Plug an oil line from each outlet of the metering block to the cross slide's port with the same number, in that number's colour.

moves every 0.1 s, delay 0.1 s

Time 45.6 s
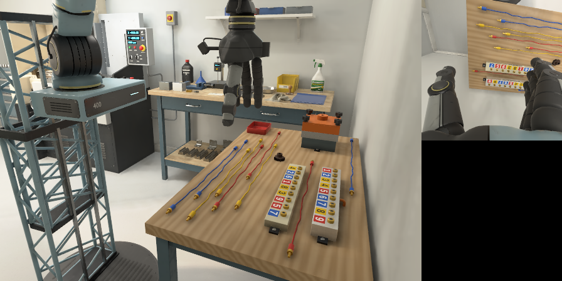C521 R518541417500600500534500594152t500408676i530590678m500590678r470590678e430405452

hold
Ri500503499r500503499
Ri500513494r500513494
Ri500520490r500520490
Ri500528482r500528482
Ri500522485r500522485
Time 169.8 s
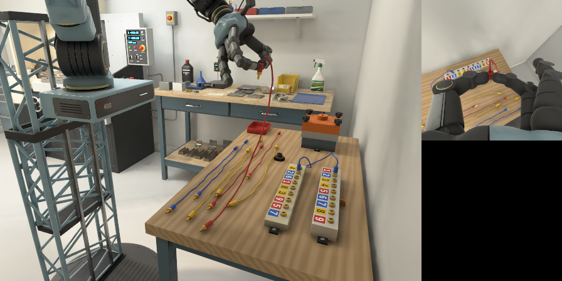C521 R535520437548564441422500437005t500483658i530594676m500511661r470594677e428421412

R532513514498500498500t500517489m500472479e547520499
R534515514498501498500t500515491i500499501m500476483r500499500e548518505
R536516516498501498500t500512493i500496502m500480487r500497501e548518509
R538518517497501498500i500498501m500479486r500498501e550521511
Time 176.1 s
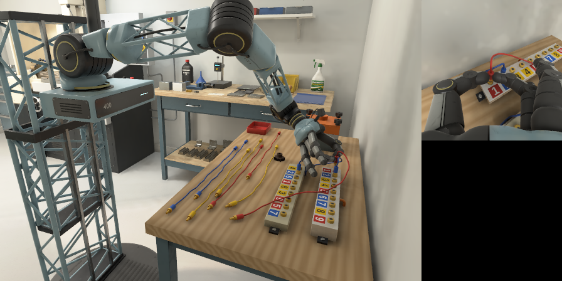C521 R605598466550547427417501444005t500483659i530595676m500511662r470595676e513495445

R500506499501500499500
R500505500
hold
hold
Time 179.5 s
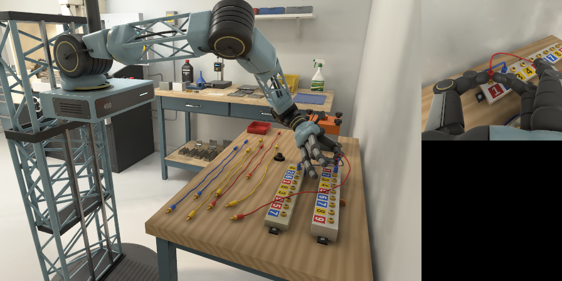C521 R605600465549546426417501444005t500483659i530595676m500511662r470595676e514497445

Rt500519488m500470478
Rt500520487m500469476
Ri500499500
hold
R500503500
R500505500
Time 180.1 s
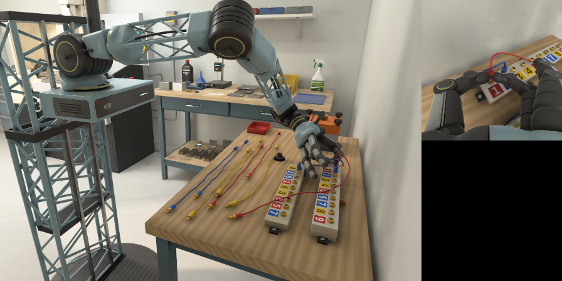C521 R606600465549546426417501444004t500484659i530594676m500511662r470595676e514497445

hold
hold
hold
R499503500
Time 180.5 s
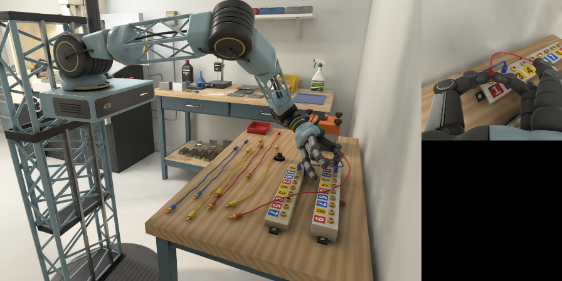C521 R606600465549546426417500444004t500484659i530594676m500511662r470595676e514498445

R499505500
hold
R500504500
hold
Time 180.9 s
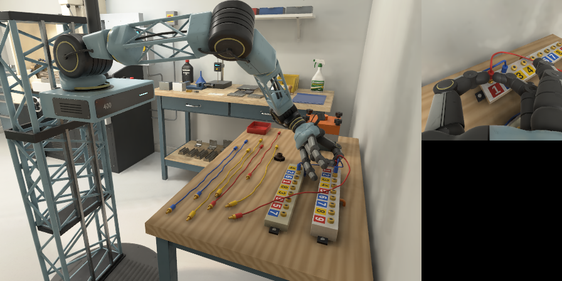C521 R605601465549546426417501445004t500484659i530594676m500511662r470595676e514498446

hold
R500502500i500501500
R500500500t500514490i500508496m500477483r500508496
Rt500503497i500520489m500495493r500517491
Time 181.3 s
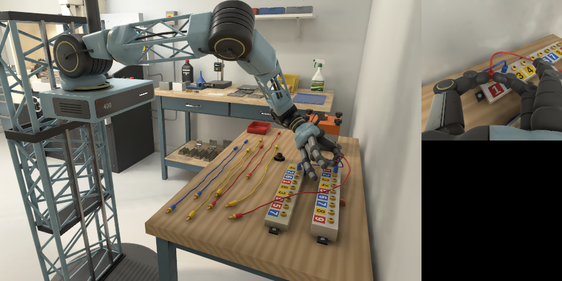C521 R606601465549546426417500444004t500484659i530596676m500511662r470596676e514498446

R500498500t500495499i500522487m500507497r500521487
R500491498t500493500i500522485m500510498r500520486
R501484497t500493500i500514489m500511500r500520485
R501485496t500496500m500506501r500520483
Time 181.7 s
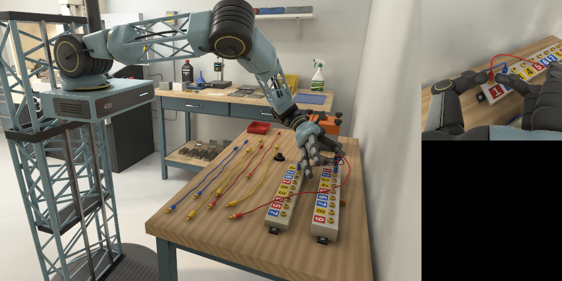C521 R606599465550546426417501445015t500480658i530620662m500517660r470614665e514497445

R502489496m500501500r500512489
R502495497m500499500r500501499
Rt500501500r500496504
Rt500501500r500496504
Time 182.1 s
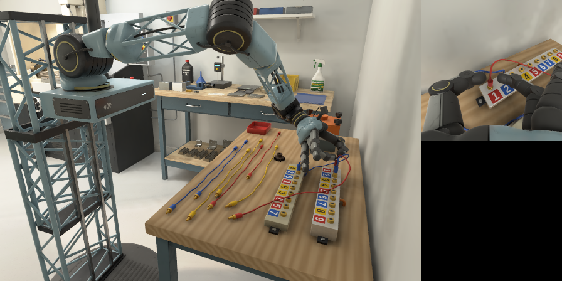C521 R607595464550546426417501444021t500477658i530625657m500521660r470628653e513494444

hold
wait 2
Rt500504500m500496500
Rt500505500m500495500
hold
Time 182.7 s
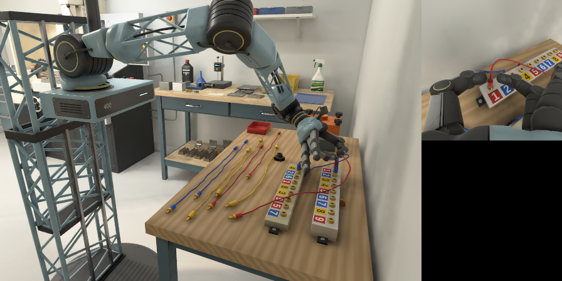C521 R607595464550546426417501444015t500480658i530625657m500518660r470625656e513494444

Rt500504500m500495500
Rt500504500m500495500
Rm500495500
Rt500504499m500495500
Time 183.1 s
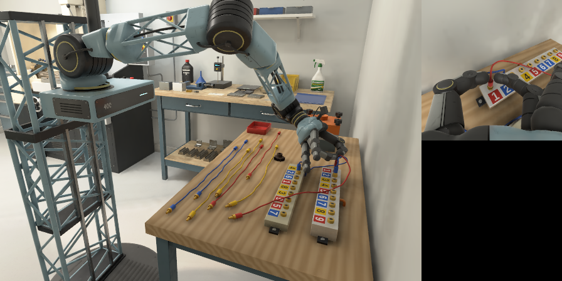C521 R607595464550546426417501444006t500484658i530625657m500513660r470625656e513494444

Rt500504499m500495500
Rt500504499m500495500
Rt500504500m500495500
Rt500505500m500495500
Rt500501499m500499499
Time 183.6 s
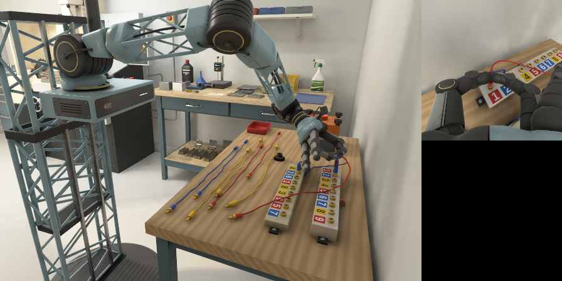C521 R607595464550546426417501444000t500487659i530625657m500508661r470625656e513494444

Rt500508495i500496503m500487492r500496504
Rt500515490i500493506m500477484r500493506
Rt500519487i500493506m500471479r500493506
Ri500492506m500472479r500492506
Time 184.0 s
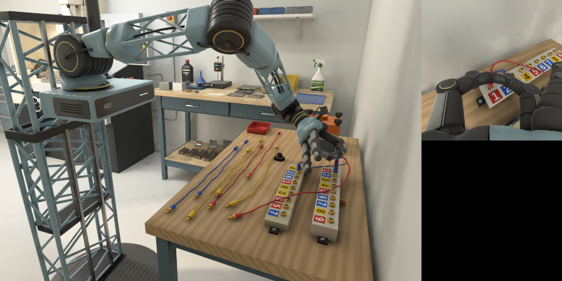C521 R607595464550546426417501444000t500488658i530619662m500507660r470620661e513494444

R500502500i500492506r500492506
R500505500i500492506r500492506
R500509500i500492505r500492505
R499511500500500501500i500492505r500492505
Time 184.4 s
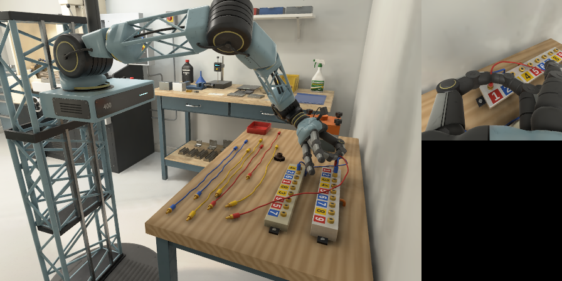C521 R607596464550546426417501445000t500488658i530610668m500506660r470611668e513495445

R500513499i500492505r500492505
R500514499i500492505r500492505
R499515500i500493504r500492504
R499518500i500496502r500495502
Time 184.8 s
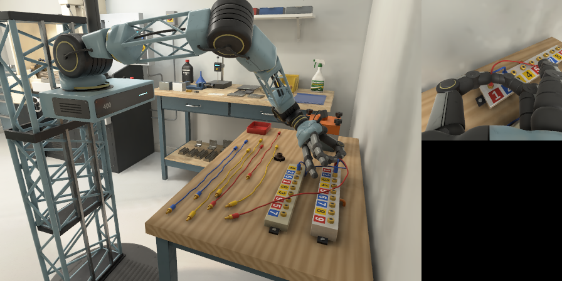C521 R607598464550546426417501445000t500488658i530602674m500506660r470602673e513496445

R499519500m500473480r500497501
R498519500i500498500r500496502
Ri500498501
Ri500497501
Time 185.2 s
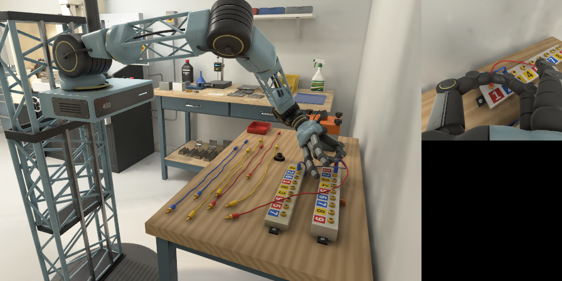C521 R607598464550545426417502445000t500488657i530597675m500506659r470596676e513497445

Ri500497501
R498519500500499502500
R498515500t500516490i500501500m500475483r500501499
R498506500t500507495i500512494m500488491r500512494
R497496502t500494499i500520488m500506499r500517491
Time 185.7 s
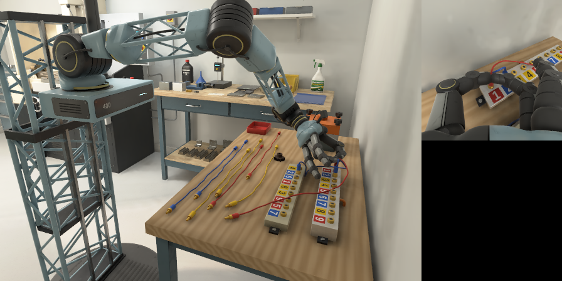C521 R607598464550546427417502444000t500488657i530595676m500506659r470595677e513496445

R495490505t500488501i500522486m500516501r500521487
R493485509t500486501i500516489m500518502r500516489
R491478512500499500500i500512491r500513490e497486499
R489473511501498501500t500495500i500507494m500505500r500509492
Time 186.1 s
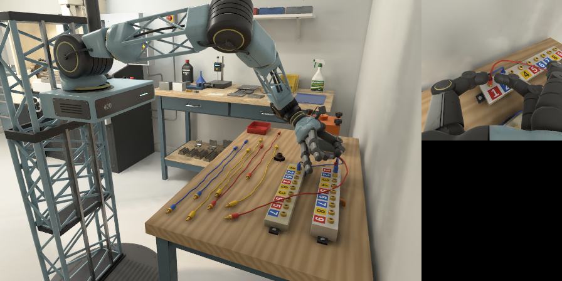C521 R605594466550547427417501444016t500479658i530617663m500518660r470615665e512492445

R487472506503496503500t500499500i500505496
R484475500505493505500m500499500
R480481492506491506500
R476487486507490507500
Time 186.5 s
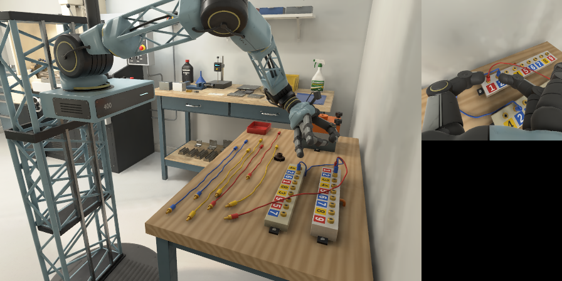C521 R599583469553551432421500439026t500474658i530625657m500523660r470624657e507481439

R473493481508489509500e465475456
R472497479509487510500
R472500478509486511500
R474500480508486512500
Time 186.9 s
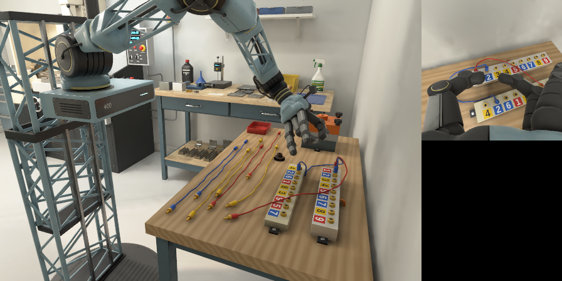C521 R587579461556566450435498424025t500475658i530625657m500523660r470624657e489467417

R476500481507487512500
R477501481507487512500e462486470
R478501482506486513500e464487473
R479500482506486513500e467487479
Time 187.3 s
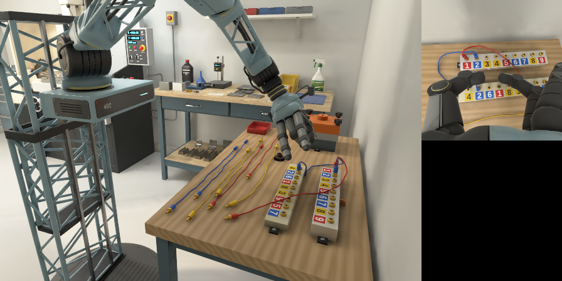C521 R578580455552578466449496414025t500475658i530625657m500523660r470624657e477462407

R479500483505487513500e470488483
R479500484504487514500e474492486
R480500484503487514500
R481501484503487514500
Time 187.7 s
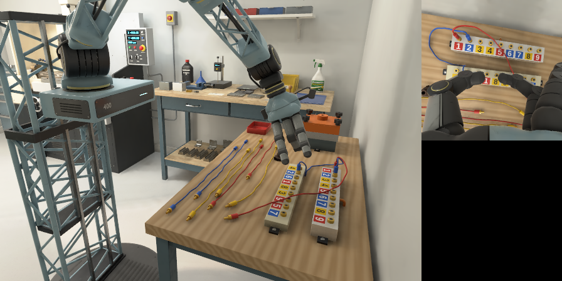C521 R567580447540590482471494404025t500475658i530625657m500523660r470624657e461456398

R481501483502487514500
R481501484501487514500
R481501485500487514500
R481502485500487514500
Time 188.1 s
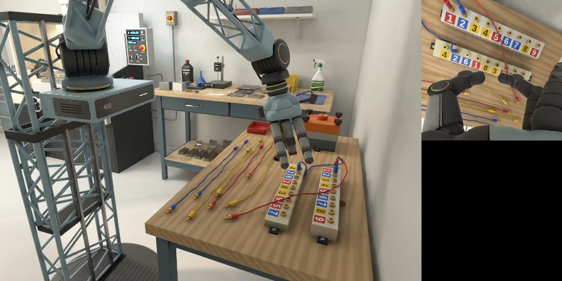C521 R558580440523597490492492401025t500475658i530625657m500523660r470624657e456457394

R480503485499487514500
R480503484498487515500
R480503485497487514500
R480504485496487514500e505507498
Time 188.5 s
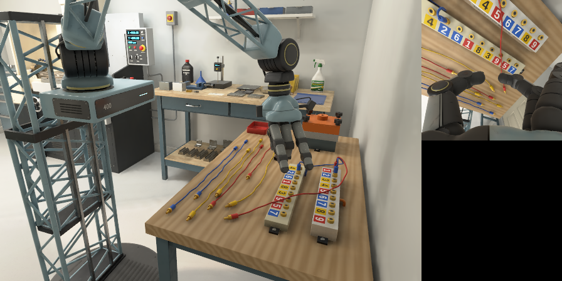C521 R549581433505599491513491401025t500475658i530625657m500523660r470624657e455460392

R479505484495487514500
R479506484494487513500
R478507484494487513500
R476508484493487513500
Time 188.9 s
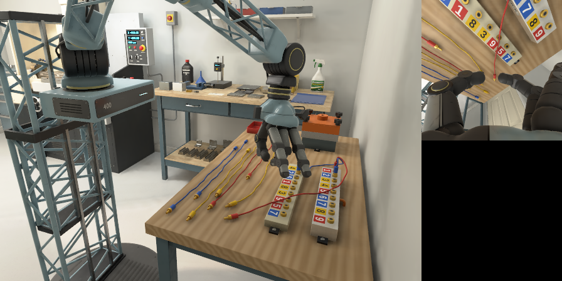C521 R541584427490598485532489406025t500475658i530625657m500523660r470624657e457461392

R475511483492488512500
R475514482491488512500
R473516481491487511500
R473519482492488510500
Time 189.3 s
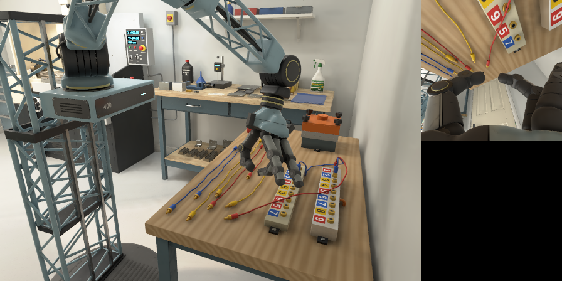C521 R528589418476592469554486417025t500475658i530625657m500523660r470624657e461461394

R475521484492490508500
R481521487494493506500
R488519492496496504500e507511499
R493515495498498502500e505511498
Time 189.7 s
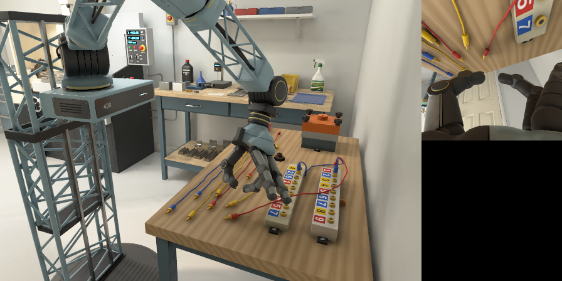C521 R519598411471585457566485426025t500475658i530625657m500523660r470624657e464465395

R497508498e502506498
R499502500e500502499
hold
hold
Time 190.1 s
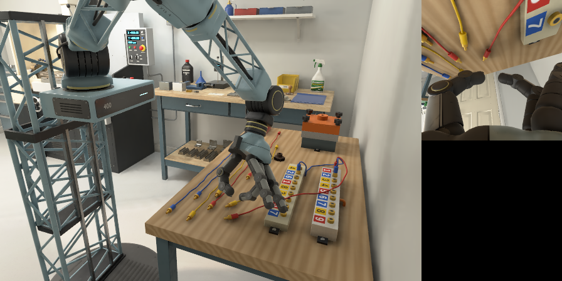C521 R517601411470585456567485427025t500475658i530625657m500523660r470624657e464466394

hold
R500503500500504500500
R500506500500508500500
R501508500500512500500
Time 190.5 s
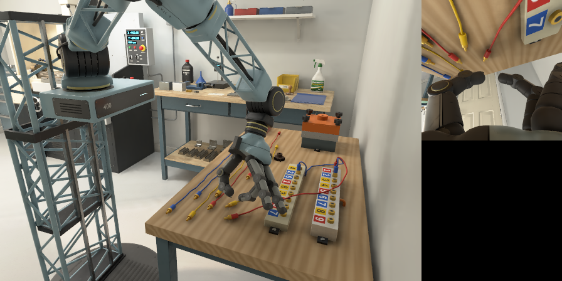C521 R517602411468585457562485423025t500475658i530625657m500523660r470624657e465468394

R501508500500515500500
R500508500500517500500
R500508499500517500500
R500507499500517500500
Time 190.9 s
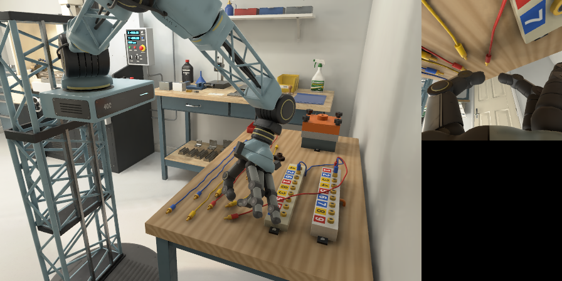C521 R517605411460585465545485412025t500475658i530625657m500523660r470624657e467472393

R500507499500517500500e500514494
R500508500500517500500
R500508499500516500500
R500508499500514500500
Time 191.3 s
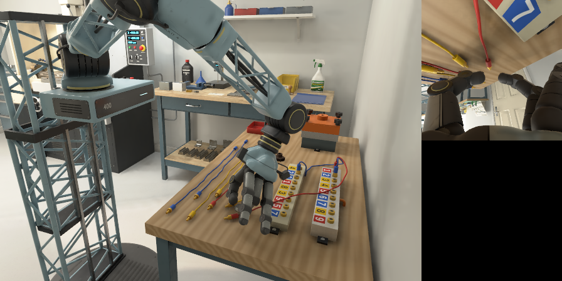C521 R517609411452585477521485403025t500475658i530625657m500523660r470624657e467477391

R500508500501511500500
R500510500501506500500
R500512500500502500500
R500512500
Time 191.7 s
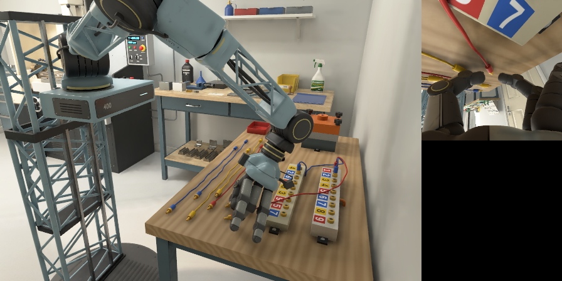C521 R517613411449585484507486401025t500475658i530625657m500523660r470624657e468483389

R500510500
R500507500
R500505500
Rt500500501
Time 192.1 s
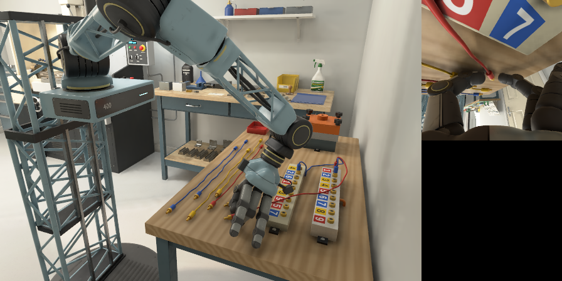C521 R517616411449585484508486401024t500476657i530625657m500523660r470624657e469485389

R500504499
hold
R500504499499501500500
Rt500499503
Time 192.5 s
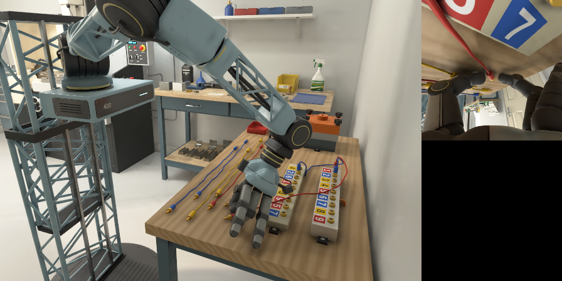C521 R517616411449585484508486401024t500476656i530625657m500523660r470624657e468485389

hold
hold
hold
Rt500498504
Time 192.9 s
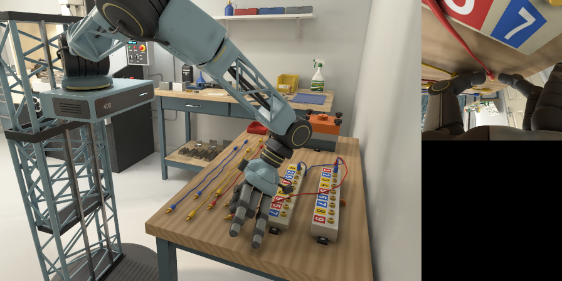C521 R517616411449585485507486401023t500476657i530625657m500523660r470624657e468485389

Rt500497503
Rt500502502m500496500
Rt500503501m500495500
Rm500495500
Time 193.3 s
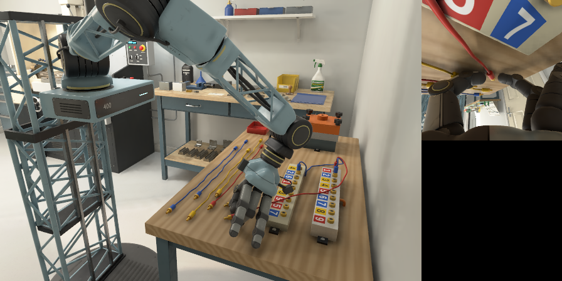C521 R517616411449585485507486401021t500477657i530625657m500521660r470624657e468485389

R500504498t500503501m500495500
Rm500495500
Rt500502501m500495500
Rt500502501m500495500
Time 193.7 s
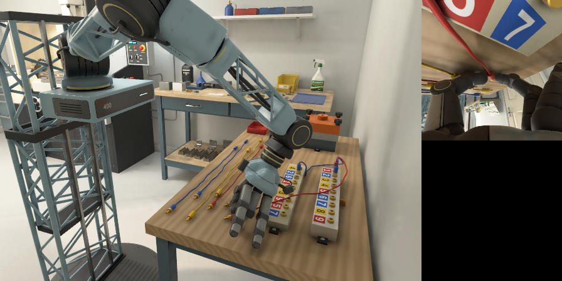C521 R517616411449585485507486401011t500480657i530625657m500515660r470624657e468485389

Rt500503501m500495500
Rt500503501m500499499
Rt500502499i500499501m500494496r500499501
Rt500507496i500496503m500483489r500497503
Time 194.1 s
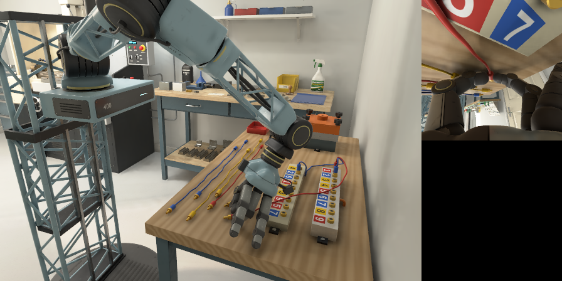C521 R517616411449585484507486401007t500483657i530625657m500513660r470624657e469485389

Rt500513492i500492507m500474482r500494505
Rt500515492i500492507m500474482r500492506
Rt500516491i500492506m500473481r500492506
Ri500492506m500472481r500492506
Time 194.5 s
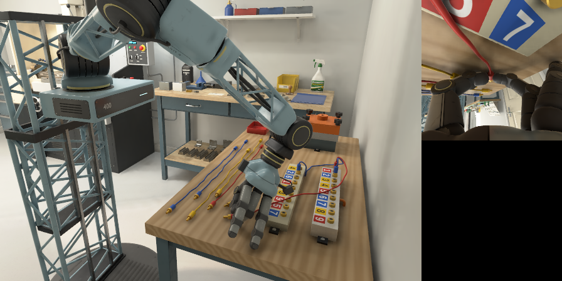C521 R517616411449585484507486401006t500482656i530616664m500512660r470617663e469485389

Ri500492506r500492505
Ri500492505r500492505
R499501500t500517491i500493505r500492505
R499498500i500495503r500493504
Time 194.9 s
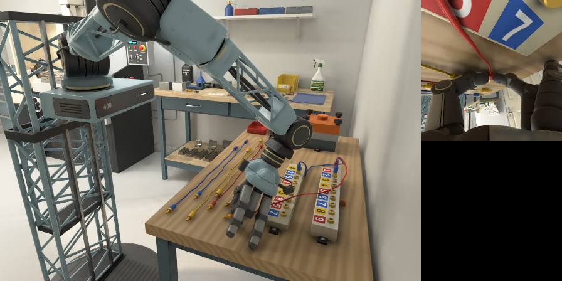C521 R517616410450585484507485401005t500482657i530612667m500511660r470607669e469485389

R499494500t500517490i500493504r500493504
R500490500i500495503r500493504
R500487500t500515491i500494504m500475482r500494503
R500484500t500512493i500492504m500479486r500493504
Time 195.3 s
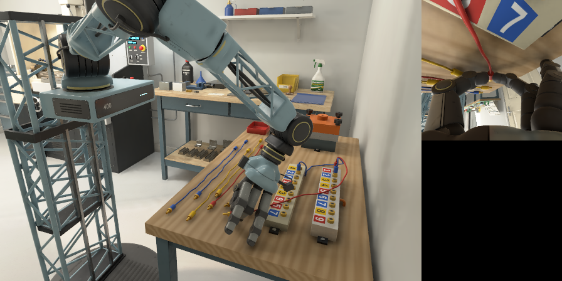C521 R517612410449585484507485401005t500483658i530606671m500511661r470599674e468482390

R500483500t500509495m500484490r500492504
R500483500t500508496i500497502m500486492
R500487500i500496501r500497501
Ri500497501r500501500
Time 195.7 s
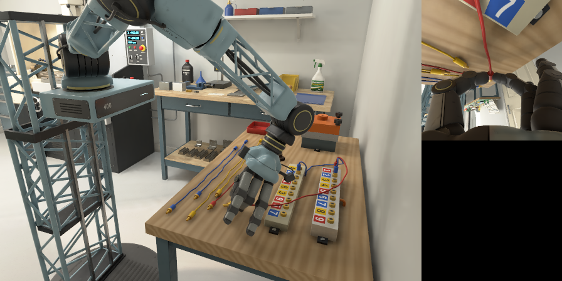C521 R517606411449585484507485401005t500482658i530600675m500511661r470593677e466478390

R500499500t500508495i500499500
Ri500498501
hold
R500495500500501498500
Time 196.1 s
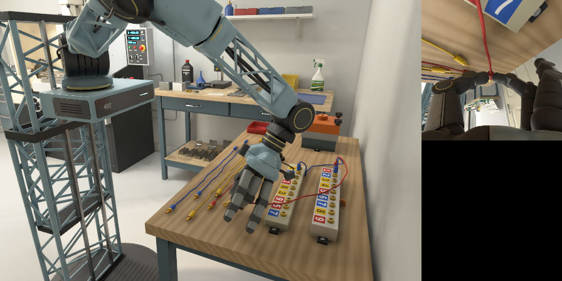C521 R517605411449585484507485401005t500482658i530595676m500511661r470594677e466477390

R501487501501504496500
R503479503501507493500e481485494
R506476505501510490500
R508477507500512488500
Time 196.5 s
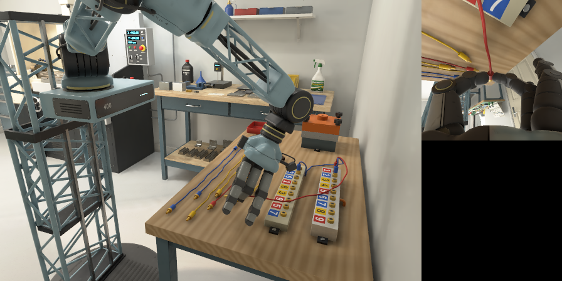C521 R519598412457590489496486401005t500482658i530594677m500511661r470594677e458470388

R509478508500513487500t500510494m500484490
R510481509500513487500t500509495i500499500m500485491r500499500
R511483509499513487500
R511485509498513487500t500508495m500487492
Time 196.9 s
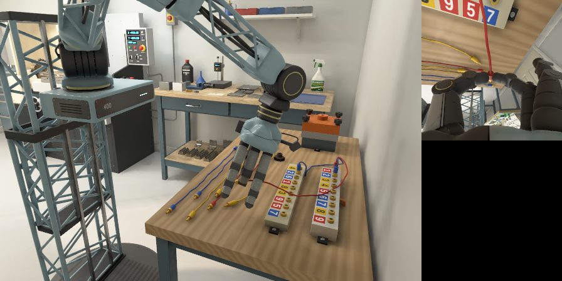C521 R523590415471596495477488403005t500482658i530594677m500511661r470593677e451463388

R511487510497513487500r500501499
R511489510496513487500i500501499
R511490510496513488500
R511492510495513488500t500510494m500484490
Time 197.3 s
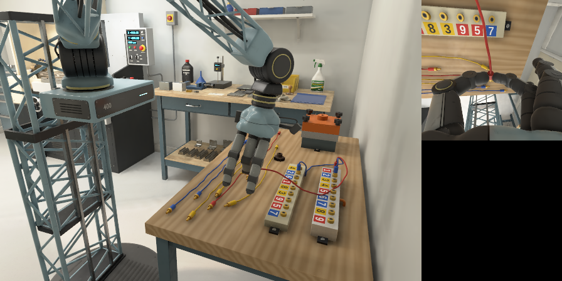C521 R529584420491599493454489412005t500482658i530594676m500511661r470594676e445452391

R512493510494513488500t500512493m500481488r500501500
R512493511494513488500t500510494i500500501m500484490r500500501
R512494511493513489500t500512493m500481488
R512495511492513489500t500513491m500479486r500499500
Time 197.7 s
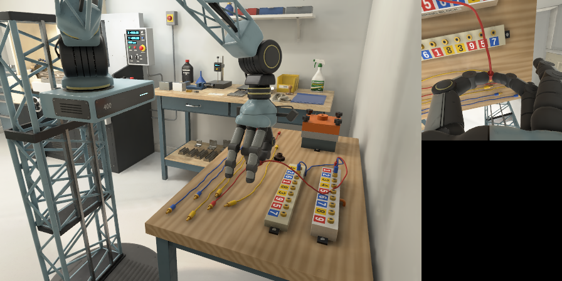C521 R534581424506599484436491424005t500483658i530595676m500511661r470595677e447442399

R512496511492513490500t500515490m500476484e515484523
R512497511491513491500t500517489i500500499m500474481e520488524
R512498511490513491500t500517488m500473480r500501500e523490525
R513498512490513491500
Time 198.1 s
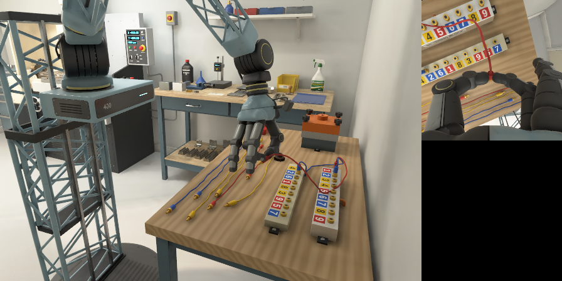C521 R540580429515594469421493439005t500483658i530594676m500511661r470594676e455437410

R513498512490513492500i500501500
R514499511489513492500
R515499512488513493500
R514500513488513494500
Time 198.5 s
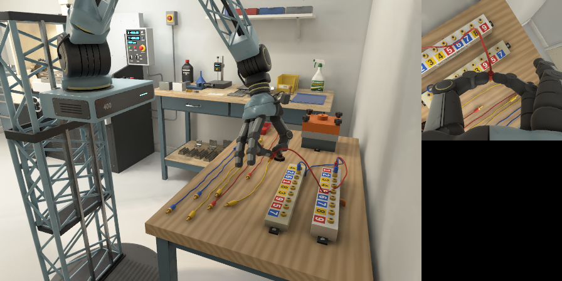C521 R545579433518587454411494455005t500483658i530595676m500511661r470595676e464436418

R514500512488514494500
R515501512488514495500
R516501513487513496500
R516502514487513496500
